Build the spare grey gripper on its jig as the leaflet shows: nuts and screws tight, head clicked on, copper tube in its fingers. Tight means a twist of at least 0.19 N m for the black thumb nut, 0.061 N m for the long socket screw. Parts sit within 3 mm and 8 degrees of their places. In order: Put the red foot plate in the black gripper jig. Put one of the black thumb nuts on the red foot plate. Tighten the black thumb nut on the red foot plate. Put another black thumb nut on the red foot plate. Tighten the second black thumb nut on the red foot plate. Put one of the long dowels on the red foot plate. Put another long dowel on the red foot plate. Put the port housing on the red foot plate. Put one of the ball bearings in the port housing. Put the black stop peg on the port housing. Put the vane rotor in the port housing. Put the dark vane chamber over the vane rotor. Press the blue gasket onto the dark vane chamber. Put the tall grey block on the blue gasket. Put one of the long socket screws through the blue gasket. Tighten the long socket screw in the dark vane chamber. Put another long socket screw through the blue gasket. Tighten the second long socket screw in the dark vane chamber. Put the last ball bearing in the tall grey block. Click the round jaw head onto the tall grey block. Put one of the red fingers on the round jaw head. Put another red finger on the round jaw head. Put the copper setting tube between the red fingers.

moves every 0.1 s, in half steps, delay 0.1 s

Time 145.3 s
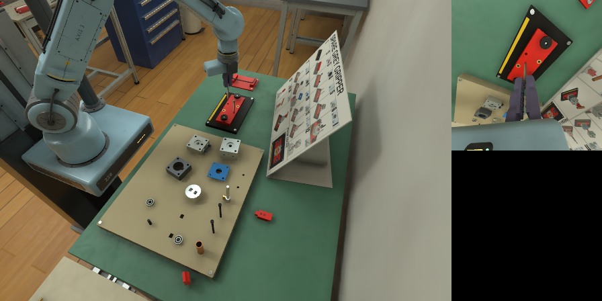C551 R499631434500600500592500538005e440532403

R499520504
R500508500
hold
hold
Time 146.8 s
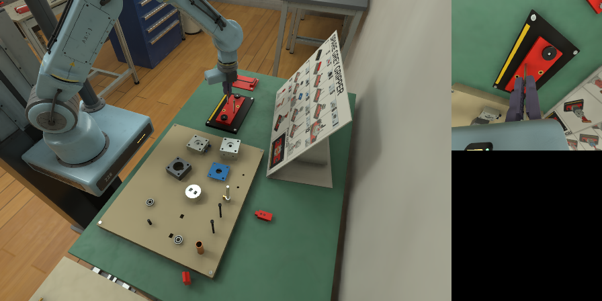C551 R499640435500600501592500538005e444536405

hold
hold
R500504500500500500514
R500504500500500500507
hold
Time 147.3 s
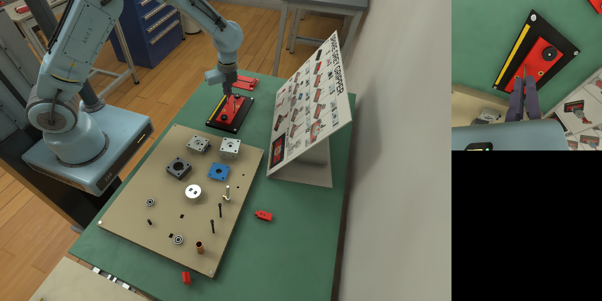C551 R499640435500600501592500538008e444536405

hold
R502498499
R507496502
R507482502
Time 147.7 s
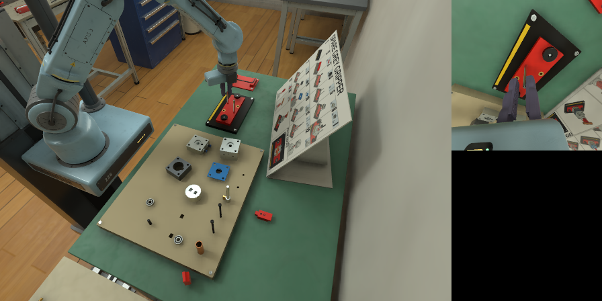C551 R499641435500600501592500538013e444536405

R502458499
R492446486500494500500
R483454463500484500500
R475476443500476500540
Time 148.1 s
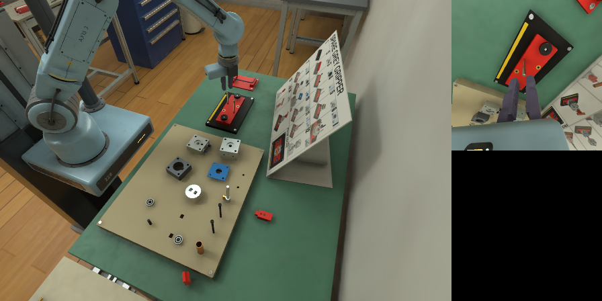C551 R499633434500600501592500540013e441533404

R467498431500470500540
R464510421500466500540
R463512419500466500540
R463512419498466501500
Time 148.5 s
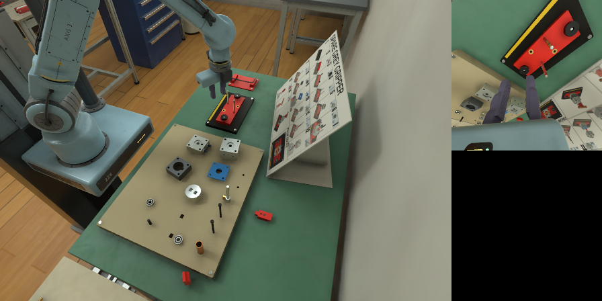C551 R493631419500600501581499559035e435527394

R463512419498466501500
R464512421500466500500
R461514420500466500500
R466520429498468501500
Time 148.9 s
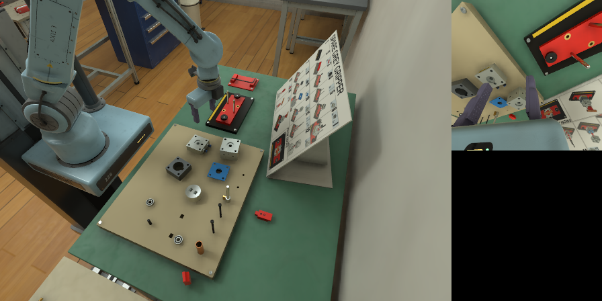C551 R485634401500600501562499578062e430524384

R475530445498474501500
R483536463498484501500
R490534480
R496524493500498500500
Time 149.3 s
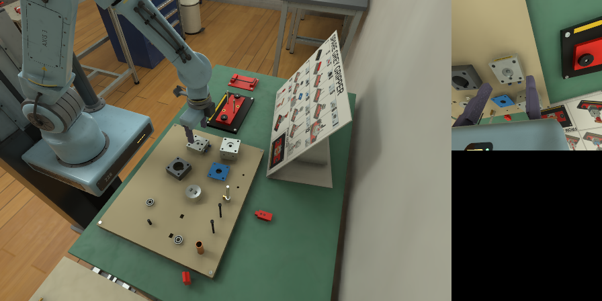C551 R479640389500600500546499589062e430524377

R499514498
hold
hold
hold
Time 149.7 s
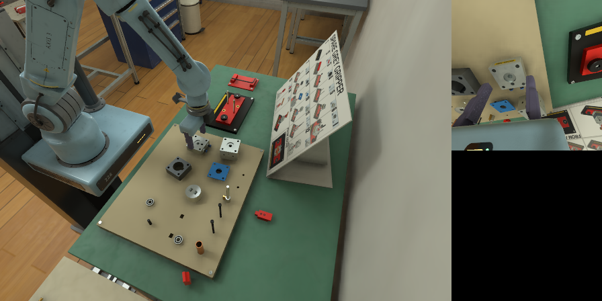C551 R478643388500600501545499589062e433525377

R499516498501502502500
R499530496e525516493
R499530496498502501500e523516493
R497522497e516512499
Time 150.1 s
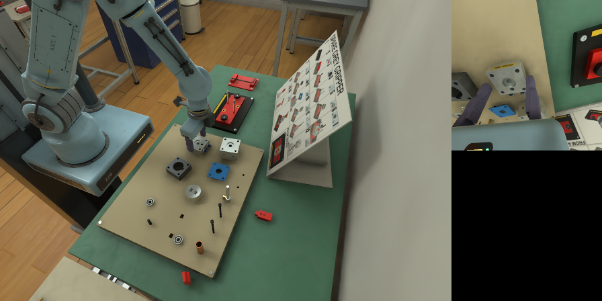C551 R478647387499600501546500589062e435527376

R498512499500500500500e509506502
R500506500
hold
hold
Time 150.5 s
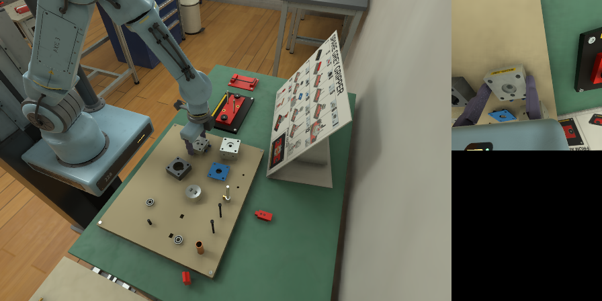C551 R478650387499600500546500589062e438528376

R502500499500500500460
R502500499500500500460
R500500500500500500460
R500500500500500500490
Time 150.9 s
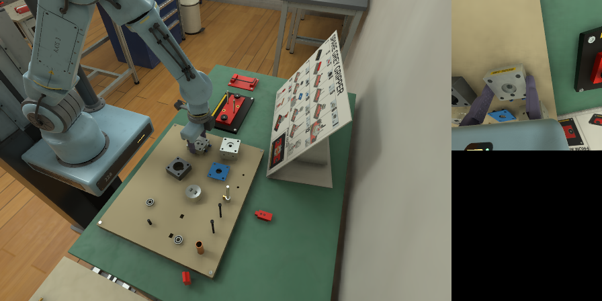C551 R478650387499600500546500589054e438529376

R500500500500500500490
R500500500500500500490
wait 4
R502474506
R509450516
R523448541500498500500
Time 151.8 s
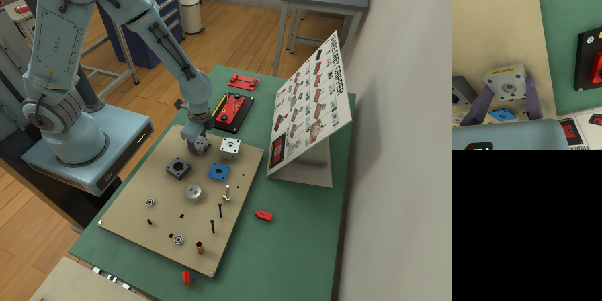C551 R478648387499600500546500589054e436527376

R539458568500496500500
R545468581500496500500
R546474584500496500500
R546478584500496500500
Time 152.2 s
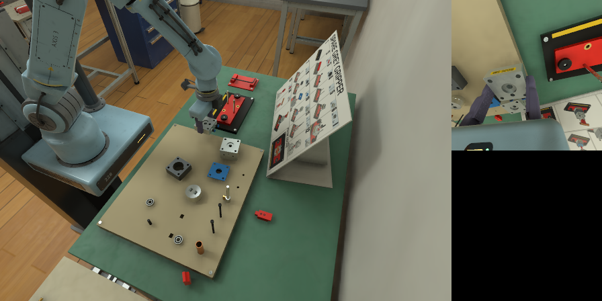C551 R485638400499600500544500590054e434526382

R546478584502496499500
R545478582502496499500
R545478581500496500500
R544482579499496498500
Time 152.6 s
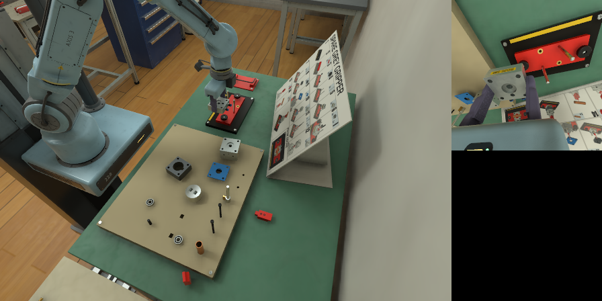C551 R495633419499600501542500591054e439530390

R538488570499496498500
R524502545
R512516519
R504514507
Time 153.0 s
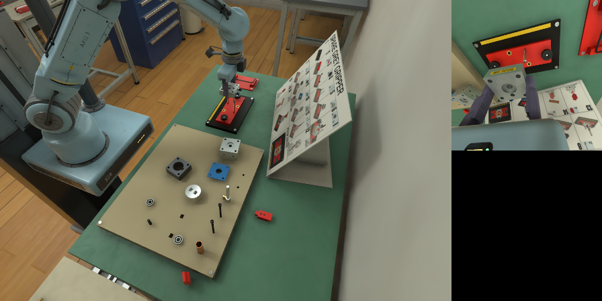C551 R503631433500600500539500592054e445535398

R502506501
R500500500
hold
hold
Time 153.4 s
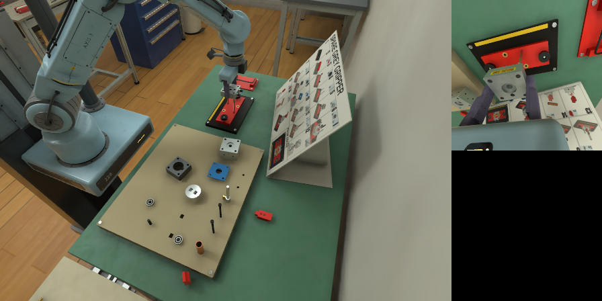C551 R504633434500600500539500592054e446536399

R500504500
R502512499
R502516499
R500516500
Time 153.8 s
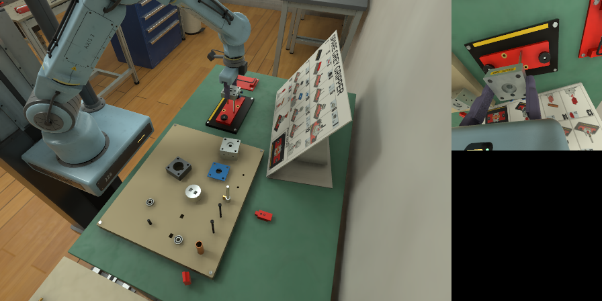C551 R504635434500600500539500592054e447537399

R498510501500498500500
hold
R499500498
hold
hold
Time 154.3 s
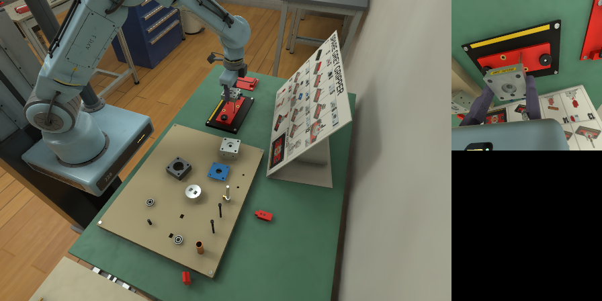C551 R504637434500600500538500592054e447538399

hold
R501520502
R501542502
R501552502
R500548500498500501500
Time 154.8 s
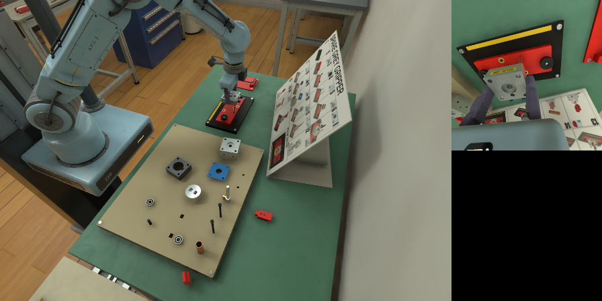C551 R504642434500600500538500592054e450540400

R500538500
R500526500
R500510500
R500502500
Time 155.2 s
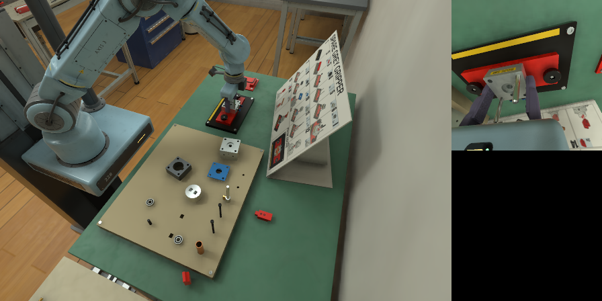C551 R504650434499600500538501592054e453544402

hold
hold
R500502500500500500514
R500502500500500500507
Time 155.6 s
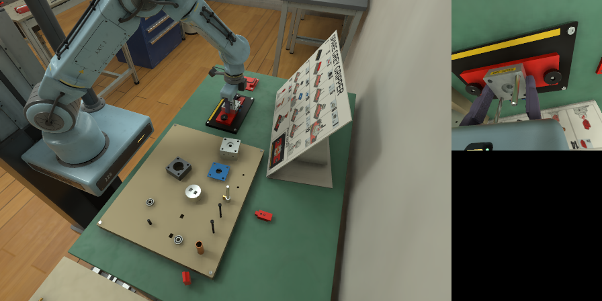C551 R504650434499600500538501592054e453544402

hold
hold
R501488502
R501468504
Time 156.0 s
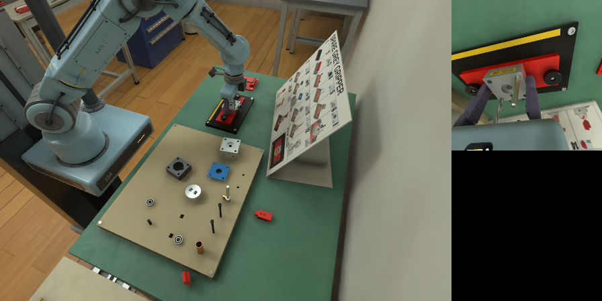C551 R504651434499600500538501592061e453545402

R501440502e478474483
R499412496
R486414473
R467438445
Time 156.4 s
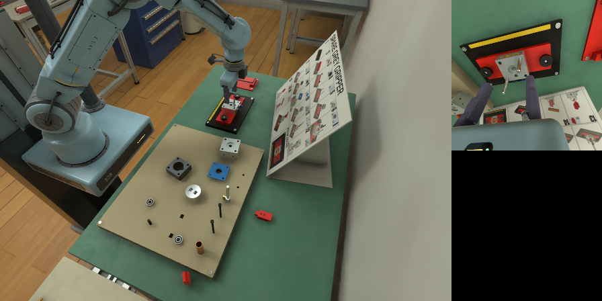C551 R504635434500600500538500592061e448539399

R455468419501500502469
R450492409
R447506407
R445510408
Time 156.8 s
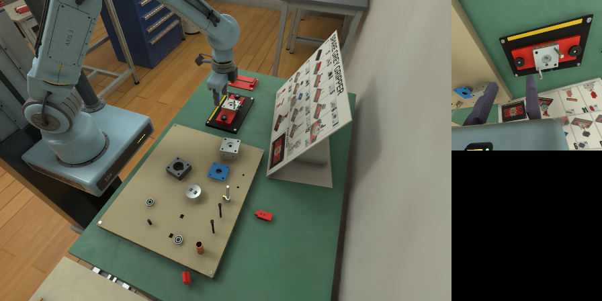C551 R494630416499600500538500592043e438529390

R445510406
R447510405
R447510407
R448510409
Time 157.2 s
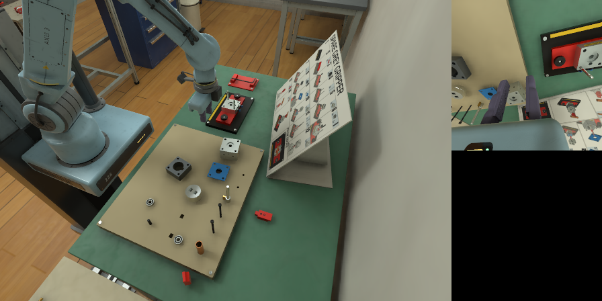C551 R482632395499600500538500592030e429523380

R447510407
R447510407
R447510407
R447510407
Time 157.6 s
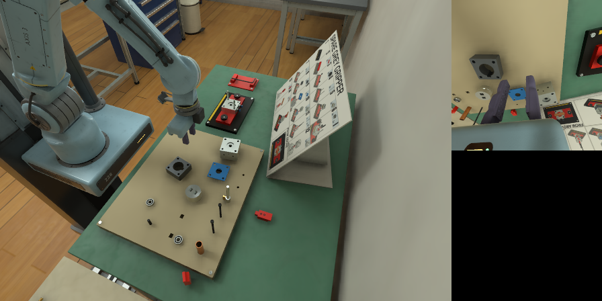C551 R471634375499600500538500592030e421519372

R447510407
R445510406
R445510406
R447510407
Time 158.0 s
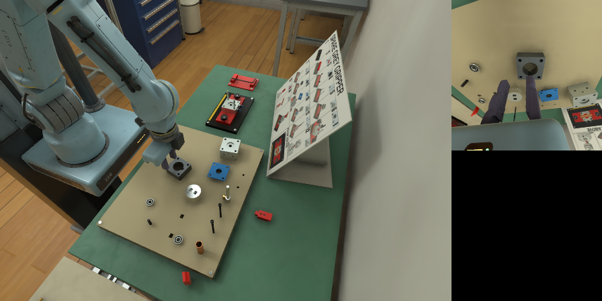C551 R459637354499600500538500592030e415518364

R451518414
R456528423e492512446
R469534445e504516451
R483536470e517518468
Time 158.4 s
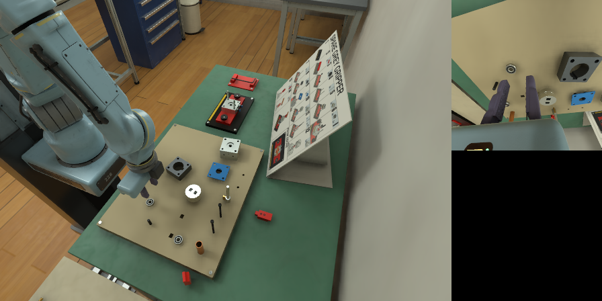C551 R449642336499600500538500592030e411519354

R495528491
R499514498
R500504500
hold
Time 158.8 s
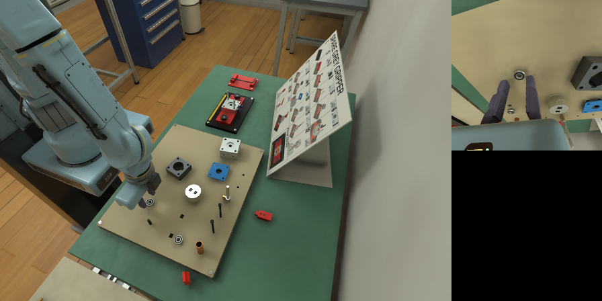C551 R448646334499600500538500592030e414522349

hold
hold
R499514498
R499526498
R499520498
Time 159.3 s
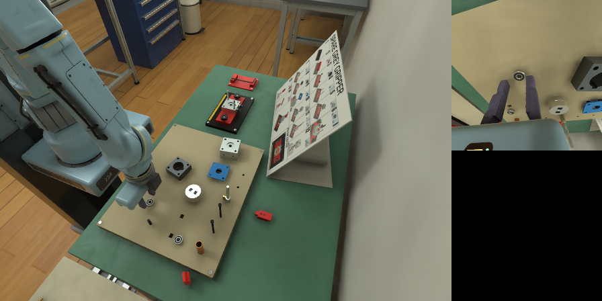C551 R448648334499600500538500592030e415523348

R500506500
hold
hold
R499500498500498500470
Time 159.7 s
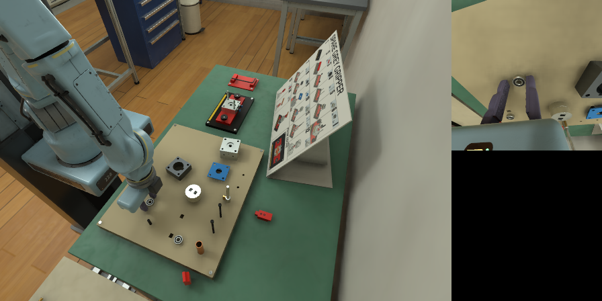C551 R448650334499600500538500592030e418524347

hold
R500500500
hold
hold
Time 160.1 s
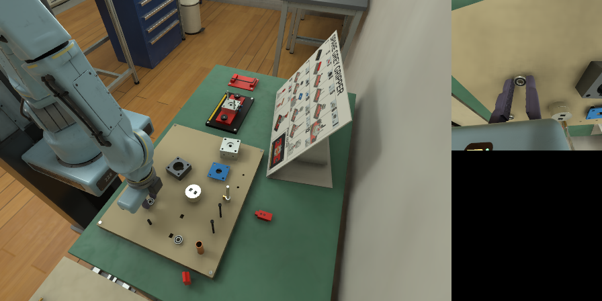C551 R448650333499600500537500593021e418524347

hold
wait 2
R504472505
R508444514
R519436536
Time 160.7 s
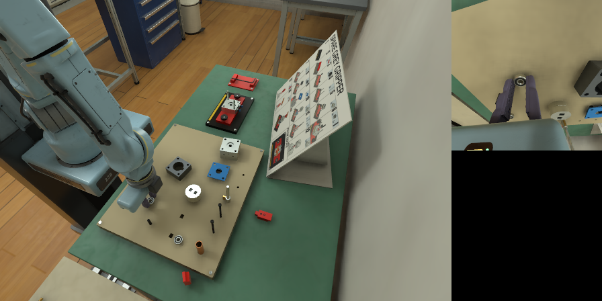C551 R448648334499600500537500593021e416523348

R535444561
R546462576
R550480585
R551488587
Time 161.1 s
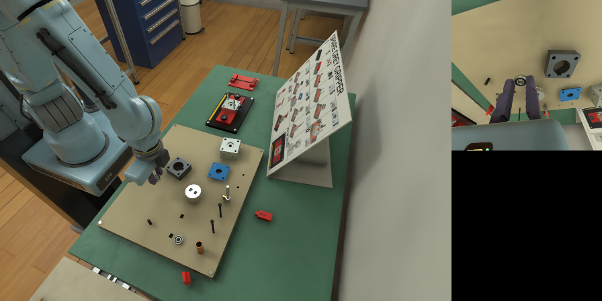C551 R454636346499600500537501593021e411518360

R552488589502502499500
R552488589
R552490589
R552488589
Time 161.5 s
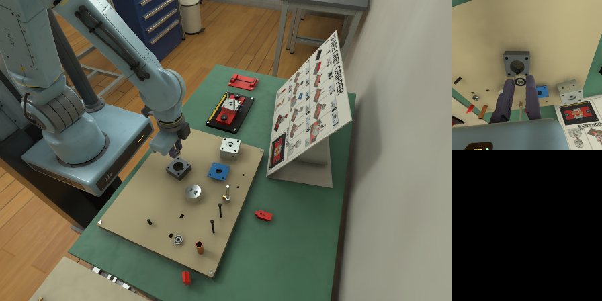C551 R465633365499600500538500592021e416518368

R550488590
R551488587
R551488587
R549490588
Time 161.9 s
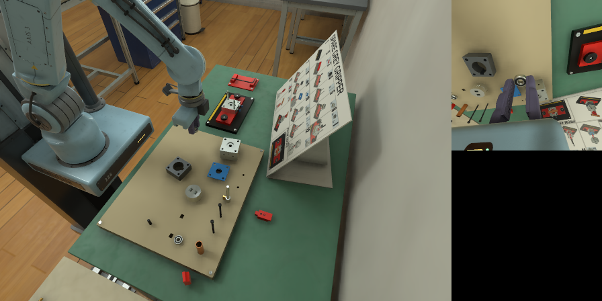C551 R477631385499600500538500592021e422520375

R549488588
R552488589
R552488589e540524530
R552490589
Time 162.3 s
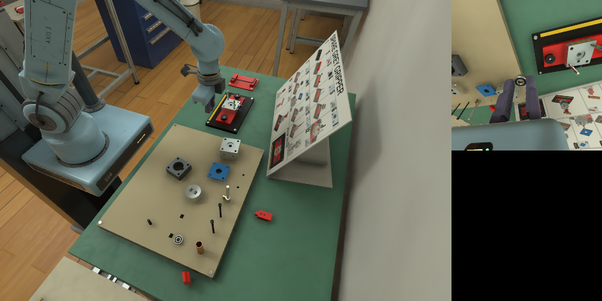C551 R488628404499600500538500592021e430523383

R549494586
R545514581
R539536568
R528556544
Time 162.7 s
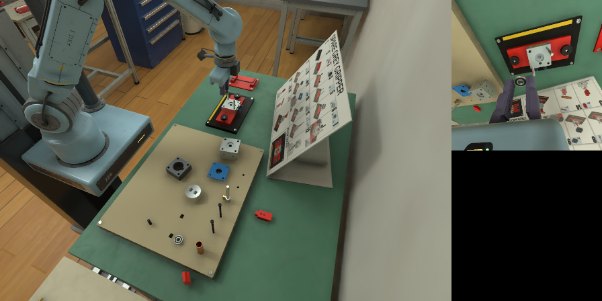C551 R498628424499600500538501592021e440530391

R515568523
R506560507
R501540502
R498520501
